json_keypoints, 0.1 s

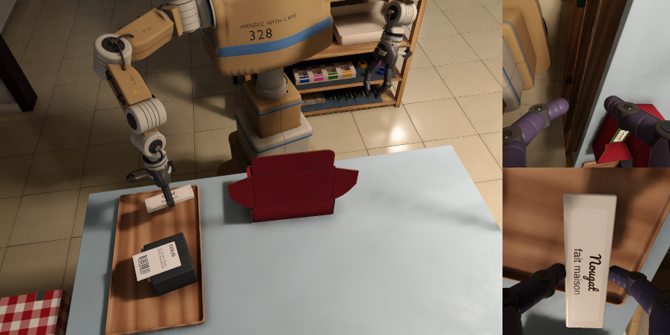R 409 -486 82, 1 0 -100, -100 0 -1, 37, tips 0 -27 146, 0 27 146. L 346 206 177, 19 -34 -92, 98 0 20, 34, tips 0 25 146, 0 -25 147. Base. Camera 1200 -458 1054, -62 18 -76, 35 93 -7
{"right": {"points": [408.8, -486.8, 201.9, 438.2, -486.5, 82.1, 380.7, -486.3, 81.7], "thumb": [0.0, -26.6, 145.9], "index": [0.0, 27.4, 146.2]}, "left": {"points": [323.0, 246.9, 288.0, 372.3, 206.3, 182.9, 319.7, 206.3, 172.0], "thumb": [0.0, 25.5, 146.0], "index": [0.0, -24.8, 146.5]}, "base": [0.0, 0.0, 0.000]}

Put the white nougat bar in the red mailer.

{"right": {"points": [407.1, -462.6, 234.3, 428.9, -462.6, 114.4, 386.4, -461.6, 114.2], "thumb": [0.0, -18.4, 143.6], "index": [0.0, 14.7, 142.9]}, "left": {"points": [323.1, 246.9, 288.0, 372.3, 206.4, 182.9, 319.7, 206.4, 172.0], "thumb": [0.0, 25.3, 146.2], "index": [0.0, -24.5, 146.8]}, "base": [0.0, 0.2, 0.000]}
